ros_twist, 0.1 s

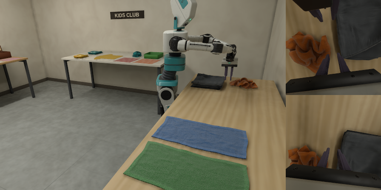R 525 -33 888, 3 0 -100, -97 26 -3, 32. L 565 113 888, 3 0 -100, -96 26 -3, 32. Base. Camera 77 -1894 1436, -17 92 -36, 98 17 -3

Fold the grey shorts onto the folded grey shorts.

right_twist: {linear: {x: -0.001, y: -0.002, z: 0.023}, angular: {x: 0.00, y: 0.00, z: 0.00}}
right_gripper: {position: 0.032}
left_twist: {linear: {x: 0.000, y: -0.002, z: 0.023}, angular: {x: 0.00, y: 0.00, z: 0.00}}
left_gripper: {position: 0.032}
cmd_vel: {linear: {x: 0.000, y: 0.000}, angular: {z: 0.00}}
